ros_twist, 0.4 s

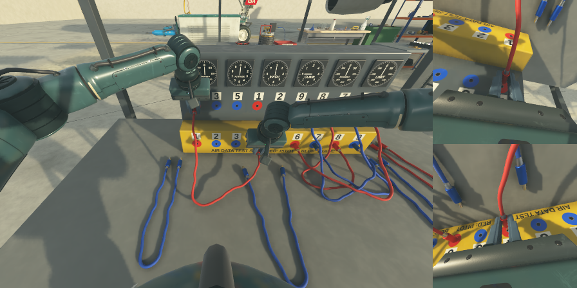R 550 -149 58, 42 0 -91, 1 100 0, 14. L 624 75 182, 42 0 -91, 1 100 0, 14. Base. Head 0 40. Camera 115 0 450, 77 0 -64, 0 -100 0

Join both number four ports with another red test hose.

right_twist: {linear: {x: 0.025, y: 0.000, z: 0.000}, angular: {x: 0.00, y: 0.00, z: 0.00}}
right_gripper: {position: 0.000}
left_twist: {linear: {x: 0.024, y: 0.000, z: 0.000}, angular: {x: 0.00, y: 0.00, z: 0.00}}
left_gripper: {position: 0.000}
cmd_vel: {linear: {x: 0.000, y: 0.000}, angular: {z: 0.000}}
head: {pan: 0.00, tilt: 0.00}
